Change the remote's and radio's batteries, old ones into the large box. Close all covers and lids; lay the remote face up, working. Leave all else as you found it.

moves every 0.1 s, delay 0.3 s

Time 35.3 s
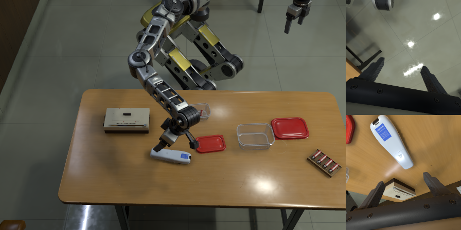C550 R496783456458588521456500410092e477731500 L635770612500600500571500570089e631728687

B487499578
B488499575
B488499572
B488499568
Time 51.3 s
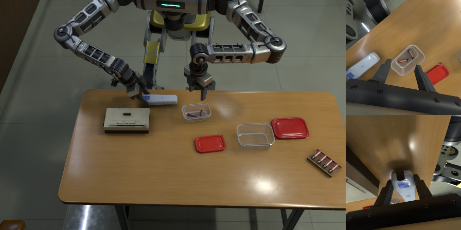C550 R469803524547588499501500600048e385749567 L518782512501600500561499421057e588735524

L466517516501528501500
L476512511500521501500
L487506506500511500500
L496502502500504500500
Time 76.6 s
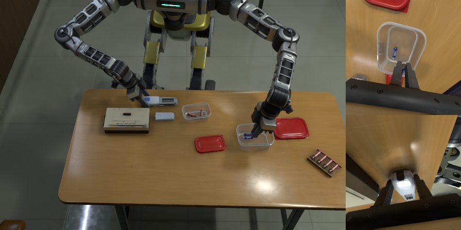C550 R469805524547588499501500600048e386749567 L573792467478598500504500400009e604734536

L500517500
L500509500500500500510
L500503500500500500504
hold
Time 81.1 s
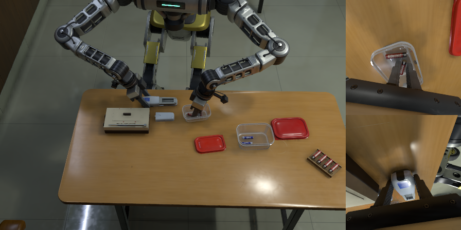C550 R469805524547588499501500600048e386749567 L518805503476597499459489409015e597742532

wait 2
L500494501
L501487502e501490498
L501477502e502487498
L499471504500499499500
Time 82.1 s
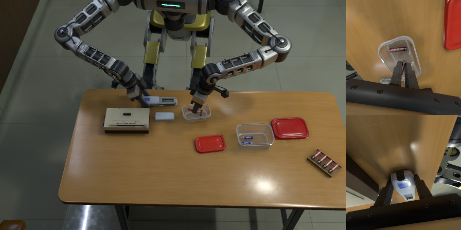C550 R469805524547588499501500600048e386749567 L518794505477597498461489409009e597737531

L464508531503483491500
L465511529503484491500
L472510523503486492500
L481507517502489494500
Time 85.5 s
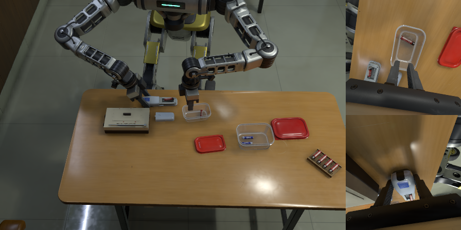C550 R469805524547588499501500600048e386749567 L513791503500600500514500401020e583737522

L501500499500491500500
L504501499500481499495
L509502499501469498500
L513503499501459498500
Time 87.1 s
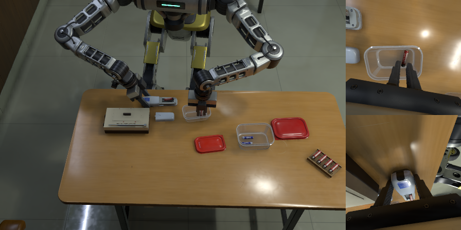C550 R469805524547588499501500600048e386749567 L525802502501600507599500489015e590743528

hold
hold
hold
hold
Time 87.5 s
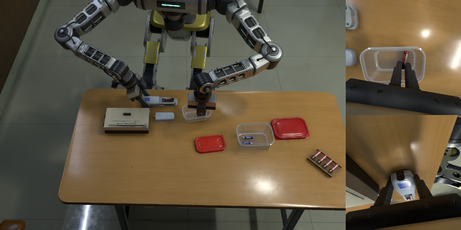C550 R469805524547588499501500600048e386749567 L525805502501600506599500489010e590744528

hold
L500494500
L500486500
L499476500500501500500
L497470501500503500500e499485495
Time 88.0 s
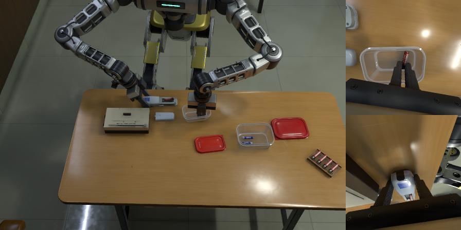C550 R469805524547588499501500600048e386749567 L525804502501600506599500489009e590744528

L488473506498513500500
L477481512496525501500
L465490517495536502500
L458498520494544504500
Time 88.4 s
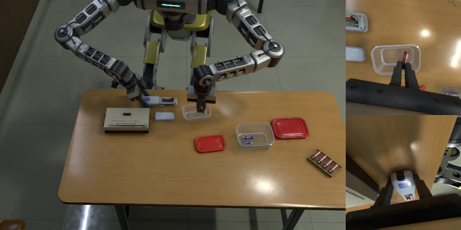C550 R469805524547588499501500600048e386749567 L524794502501600506599500485009e590740527

L453504523494546505500
L452508524495545506500e472505490
L454509524496545507500e473504492
L458508523497545508500
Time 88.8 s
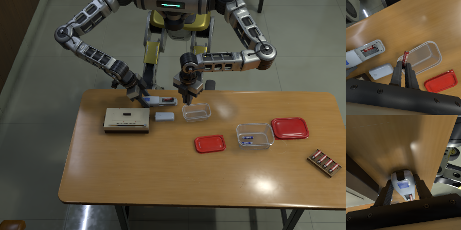C550 R469805524547588499501500600048e386749567 L508790510497600497575500433009e582739522

L467506518499537507500
L479504511500526505500
L490502505500514503500
hold
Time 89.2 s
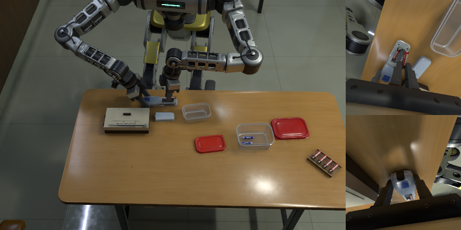C550 R469805524547588499501500600048e386749567 L489794520485599498517500401009e570742519

hold
hold
L500503500
L500508500
L501511500500500499500
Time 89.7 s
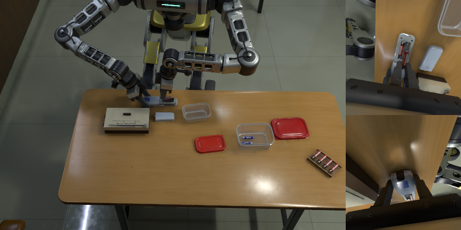C550 R469805524547588499501500600048e386749567 L485795522482598500499500400009e567743518

L501512500
L500510500
L501507500
L502504500
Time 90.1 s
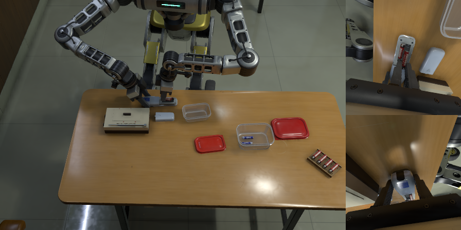C550 R469805524547588499501500600048e386749567 L485799522483598500499500400009e566745519

L502502500500500500510
L501501500500500500508
hold
hold
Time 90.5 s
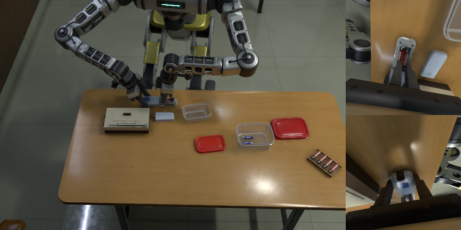C550 R469805524547588499501500600048e386749567 L485801522482598500499500400012e567746519

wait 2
L500496500
L500491500500503499540
L501488500499514498540
L503488501499526497540
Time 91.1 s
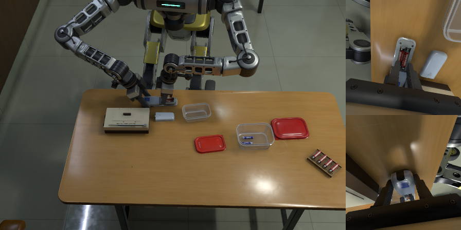C550 R469805524547588499501500600048e386749567 L485801522483598500499500400017e567746519

L504489502499538496515
L505491503498546496500
L506494503497550496500e492485495
L506496501496551496500e492484495
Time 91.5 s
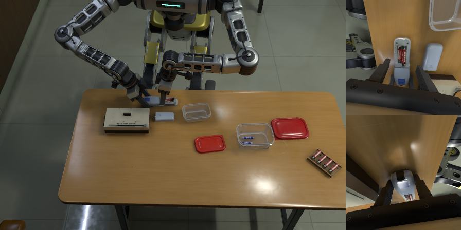C550 R469805524547588499501500600048e386749567 L487796523488599504463500407069e565741517

L505499500495550497500
L504503501495548497500
L503506501496539498500
L502506500497528500500
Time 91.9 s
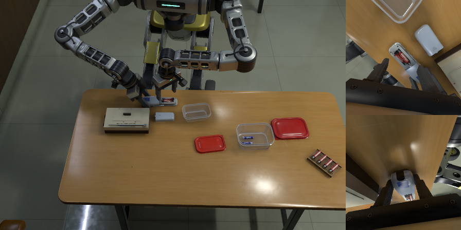C550 R469805524547588499501500600048e386750567 L489794523496600504414499449069e563736516

L501504499499515500500
hold
L500500500
hold
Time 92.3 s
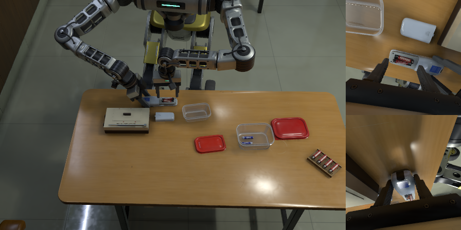C550 R469805524547588499501500600048e386750567 L490796524500600500400500499069e562735515

hold
L500504500
L500507500
L500509500499501500500
L500509500
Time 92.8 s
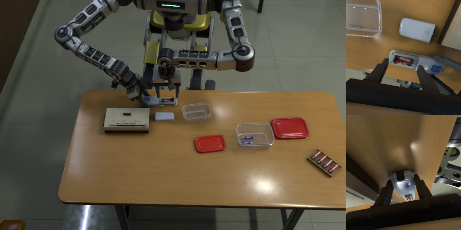C550 R469805524547588499501500600048e386750567 L490796523500600500400500500069e561735515

hold
hold
L500500500
L500500500500500500484
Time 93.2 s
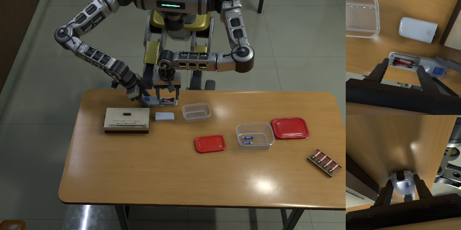C550 R469805524547588499501500600048e386750567 L490799524500600499400500501069e561736516

hold
hold
hold
L500500500500500500487
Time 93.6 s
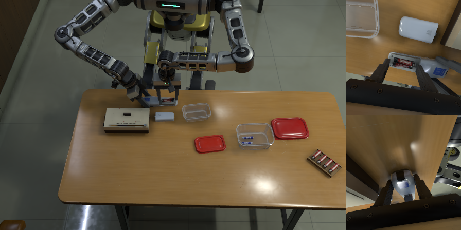C550 R469805524547588499501500600048e386750567 L490800524500600499400500501053e561737516

hold
hold
hold
L500502500
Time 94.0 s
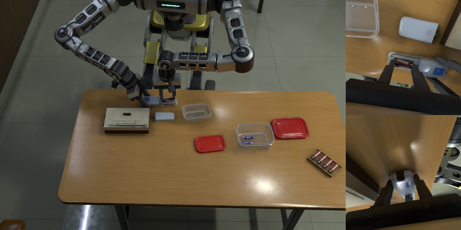C550 R469805524547588499501500600048e386750567 L490800524500600499400500501041e561736516

L500504500
L500505500
L500505500
L500505500
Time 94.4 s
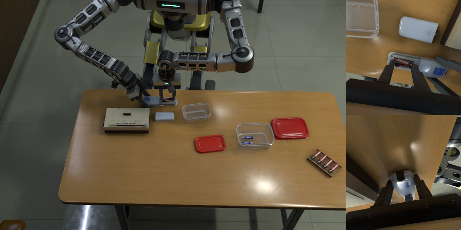C550 R469805524547588499501500600048e386750567 L490800524500600499400500501041e561736516

L500505500
L500504500
L500503500500499500507
L500503500500499500512
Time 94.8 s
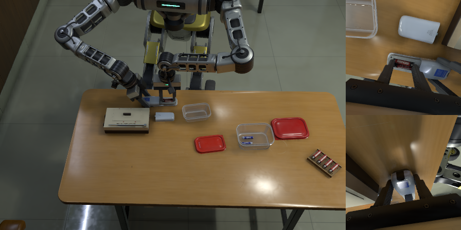C550 R469805524547588499501500600048e386750567 L490802524500600499400500502043e561737516

hold
hold
hold
L501499499
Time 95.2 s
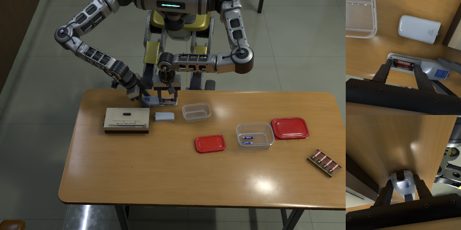C550 R469805524547588499501500600048e386750567 L490802524500600499400500501055e561738516

L501493500
L500491500
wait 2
L500499500500500500473
hold
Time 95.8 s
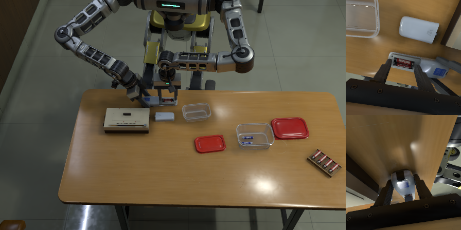C550 R469805524547588499501500600048e386750567 L490800524500600499400500501055e561737516

hold
hold
L500501500
L500503500
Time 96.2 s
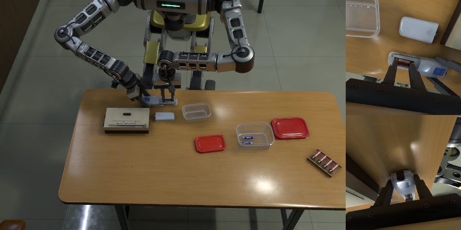C550 R469805524547588499501500600048e386750567 L490800524500600499400500501028e561737516

L500506500
L499507500
L500507500
L500505500
hold
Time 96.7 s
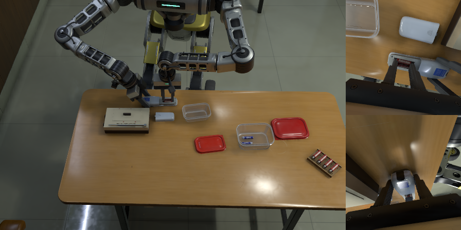C550 R469805524547588499501500600048e386750567 L490801524500600499400500501028e561738516

hold
L501498500
L501491499501498500500
L500483495500489500500
L499480489500477500526
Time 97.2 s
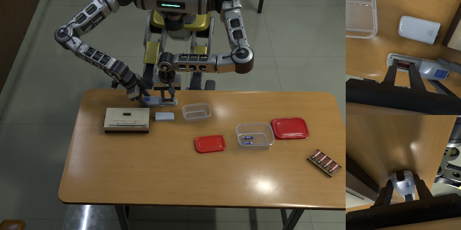C550 R469805524547588499502500600048e386750567 L490802523500600499400500501028e561738516

L498483483500464500500e500493499
L498489478500453500500e499494499
L498495476500449500500
L499500475500449500500
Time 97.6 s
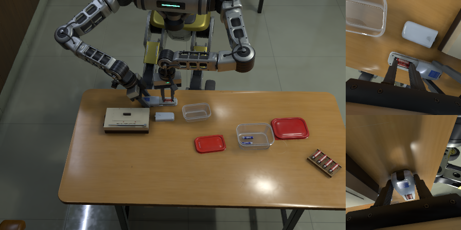C550 R469805524547588499501500600048e386750567 L490796521500600499401500483037e562736516

L498505476500448500500
L498509478500450499500
L499510484500460499500
L499509490499471500500
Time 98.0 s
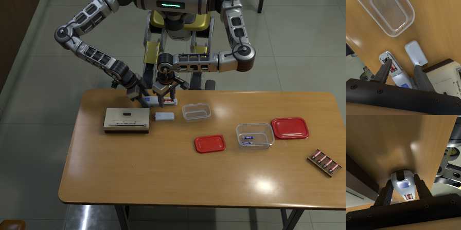C550 R469805524547588499501500600048e386749567 L489793510500600500446500416054e561736516

L500505495499484500500
hold
L500500500
hold
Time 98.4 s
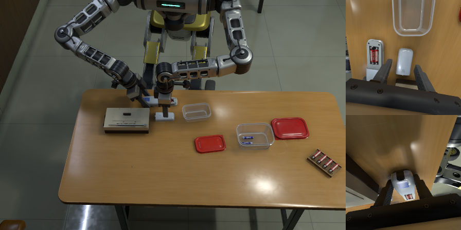C550 R469805524547588499501500600048e386749567 L489797504501600500495500400054e559739516

L500502500
L499507499500500501500
L499513499
L499518500e499504501
L499519500e497505501
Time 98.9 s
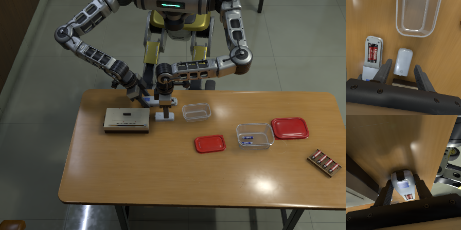C550 R469805524547588499501500600048e386749567 L489797503501600500500500400054e559739516

L499513499
L499508500
hold
L500501500
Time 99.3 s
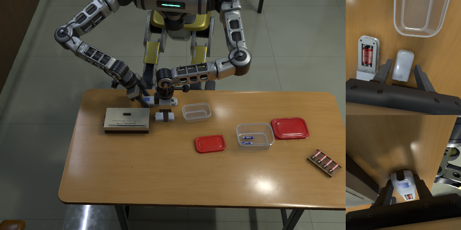C550 R469805524547588499501500600048e386749567 L488805503500600500500500400054e559742517

L501500500501500500484
hold
hold
hold
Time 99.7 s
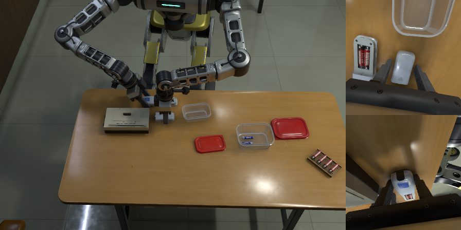C550 R469805524547588499501500600048e386749567 L488807503500600500500500400054e558743517

hold
L500500500500500500495
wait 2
L500495500
L501489501
L505481508
L509478515
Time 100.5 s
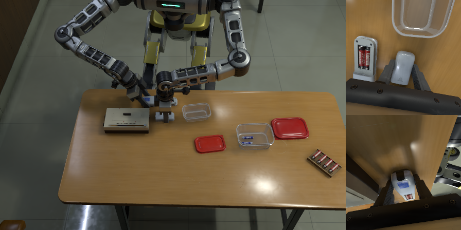C550 R469805524547588499501500600048e386749567 L488807503500600501500501400041e559743517

L511484517500501500500
L511493516
L507498510500501500500
hold
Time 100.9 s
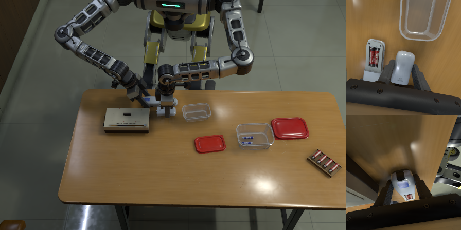C550 R469805524547588499501500600048e386749567 L490799506500600500500500400041e562740517

hold
hold
L500500506
L500500514
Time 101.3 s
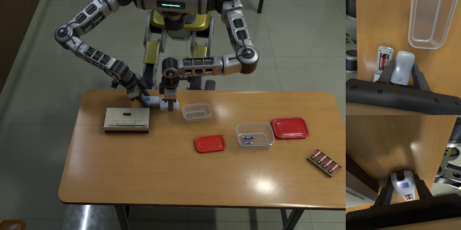C550 R469805524547588499501500600048e386749567 L493797511500600500498500400041e565739517

L500501522500499500500
L500503526
L500508522
L500512514
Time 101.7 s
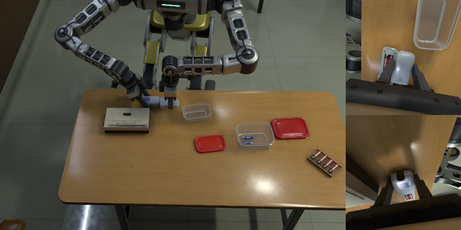C550 R469805524547588499501500600048e386749567 L493797515499600500498500400041e566739517

L500513507501500499500
L500510502
L500508500500500500500
L500507500
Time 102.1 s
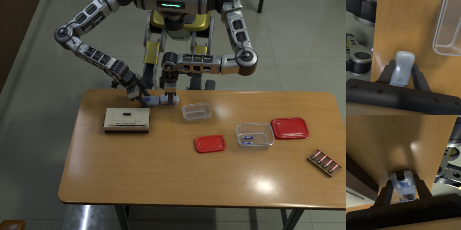C550 R469805524547588499501500600048e386749567 L493801523500600500499500400041e565742518

L498504500
L496501500
R500501500500500500500 L495501500
L494501500
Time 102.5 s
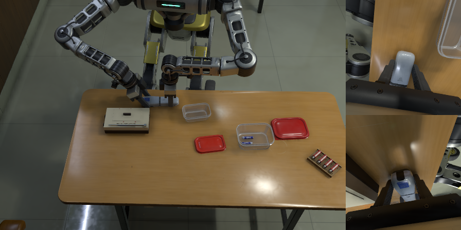C550 R469805524547588499502500600048e386749567 L493804523500600500499500400041e565744518

L494500500
L495500500
hold
hold
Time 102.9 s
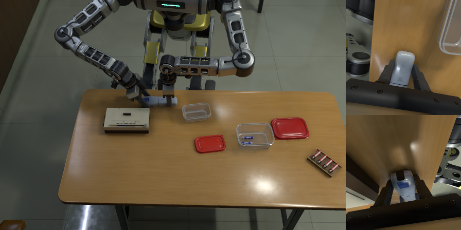C550 R469805524547588500502500600048e386749567 L491804523501600500499500400041e562745518

hold
L499500500
L500500500500500501512
L501500500
hold
L501500500
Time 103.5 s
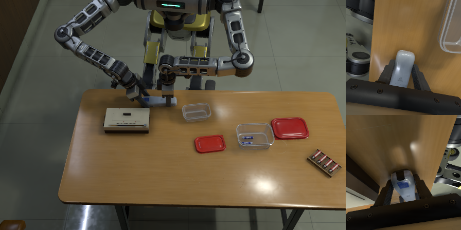C550 R469805524547588499502500600048e385749567 L491804523501600500499500400047e562745518

L501499500
L501494500
L500489500
L500488500e500490497
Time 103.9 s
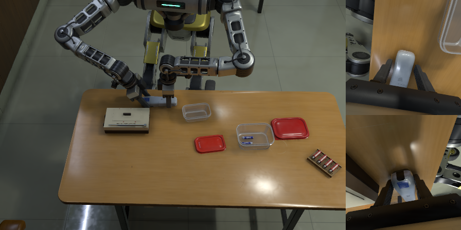C550 R469805524547588499502500600048e386749567 L491804523500600500499500400053e563745518

L500488500
L500492500
hold
hold
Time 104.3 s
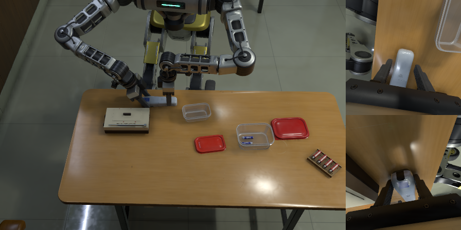C550 R469805524547588499502500600048e386749567 L492799523500600500499500400053e563741517

R500500500
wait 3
R500500500500500500518 L505495493
L511490484500499500540
L519486472500498500500
R500498500 L527485463500497500500
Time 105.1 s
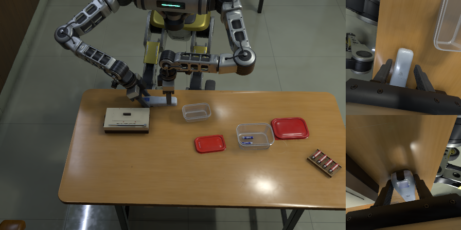C550 R469805524547588499502500600048e386749567 L492799523500600500499500400053e563741517

R499489500500501501500 L531486458500497500500
R495480499500505502500 L531488457500497500500
R483474497501518505500 L531490457500497500500
R469472495502531509500 L532492456500497500500
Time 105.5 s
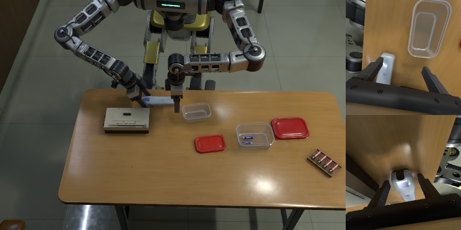C550 R469803524547589499502500600066e385749567 L503792507500600500503500400093e574736518

R459470494504540512500 L532495455500497500500
R453469495507545513500 L532500455499497500500
R450469496509546511500 L532506456499497500500e504496501
R450469497511546510500 L530510459500496500500
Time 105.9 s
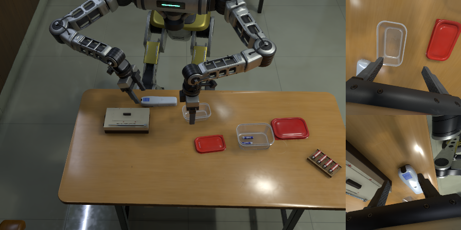C550 R459793523535593487534500594066e381743570 L515788491500600501507501400093e580733520

R452470499513547508500 L524512468
R456471500514546506500e498482499 L516513478499498499500
R467478500513538504500e499484497 L508508488
R479486501509528502500e500491498
